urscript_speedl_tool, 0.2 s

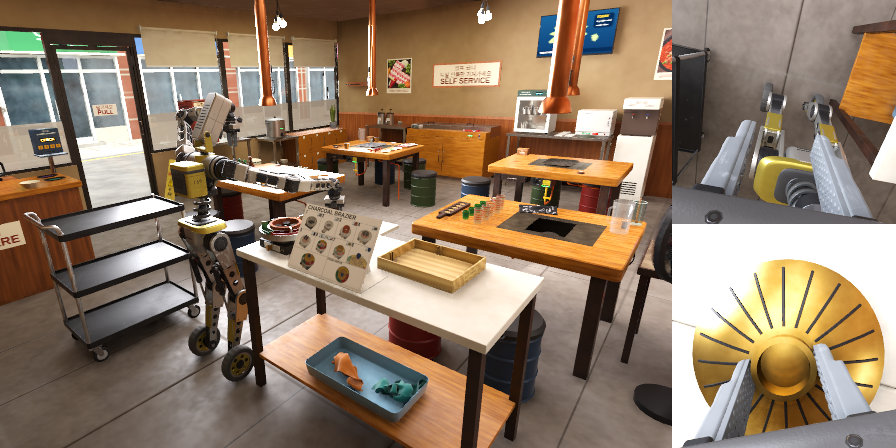R -20 745 2307, 5 97 25, 98 0 -20, 48. L -621 343 2483, 0 100 0, 74 0 -67, 46. Base. Camera 798, -1 33 94, 100 3 0

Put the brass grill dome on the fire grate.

speedl(in_tool([0.022, -0.015, -0.198, 0.06, -0.02, -0.21]), a=5) # right
rq_move(168) # right
speedl(in_tool([0.000, 0.000, 0.000, 0.00, 0.00, 0.00]), a=5) # left
rq_move(149) # left
set_base([0.000, 0.000, 0.00])
